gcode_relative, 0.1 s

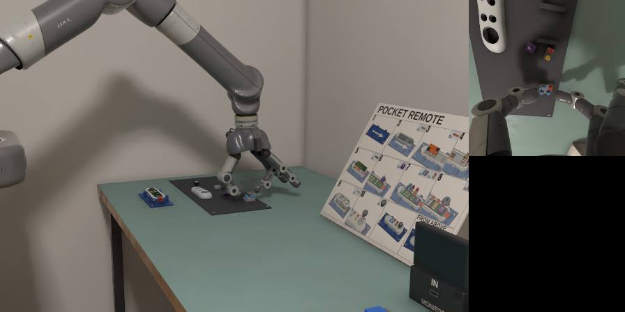R 716 56 24, 4 0 -100, 100 4 4, 28, tips 0 -27 158, 30 124 157, 0 25 160, -30 124 157. Camera 79 -1279 404, 40 90 -19, 91 -41 -1

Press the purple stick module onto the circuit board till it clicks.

G91 G1 X-1.0 Y1.6 Z3.1 A-0.2 B0.1 C1.5 S26.5
M100 (thumb) 0.0 2.4 -0.5
M100 (middle) 0.0 -2.1 0.0
